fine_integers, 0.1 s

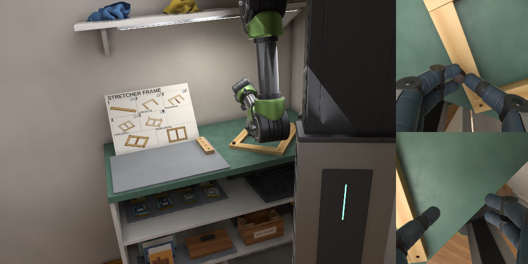R 464 10 87, -2 -7 -100, -27 -96 7, 55, tips 0 -36 145, 12 36 147, -12 36 147. L 380 262 81, -1 1 -100, 74 -68 -2, 4, tips 0 11 145, 12 -10 146, -12 -10 146. Base. Camera -980 188 662, 90 22 -38, 21 -97 -9
46447,971,8735,30420,-4131,-167,5547,0,-3633,14511,1152,3626,14690,-1151,3623,14681,38040,26151,8056,-28619,-12563,124,431,0,1113,14452,1152,-1016,14596,-1151,-1042,14593,0,0,0

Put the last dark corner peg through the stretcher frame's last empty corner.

46446,971,8737,30419,-4133,-164,5534,0,-3593,14507,1151,3615,14697,-1152,3611,14689,36098,17643,7102,-27721,-14709,-38,0,0,441,14171,1151,-451,14354,-1152,-467,14337,-8,10,-1
